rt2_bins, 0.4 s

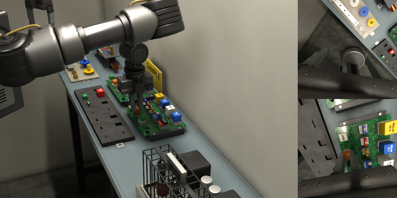R 507 -251 906, 1 0 -100, 85 -52 1, 15. L 562 267 1087, 0 0 -100, 0 -100 0, 110. Base. Camera -451 -1056 1619, 69 54 -48, 61 -79 -2

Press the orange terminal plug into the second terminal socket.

0 128 128 121 128 128 128 255 128 128 128 128 128 128 0 128 128 128
